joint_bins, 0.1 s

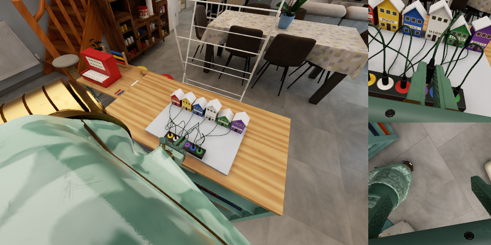R joints 91 -7 69 106 29 144 24, 335 -500 444, 0 0 -100, 0 -100 0, 110. L joints 8 58 -82 122 -23 -106 -30, 301 301 146, 91 26 -33, 28 -96 2, 11. Torso joints 448. Base. Head 48 52. Camera 84 56 698, 41 46 -79, 74 -67 0

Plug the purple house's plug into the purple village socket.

128 128 128 128 128 128 128 255 130 117 127 103 118 128 139 0 128 128 128 128 128 128
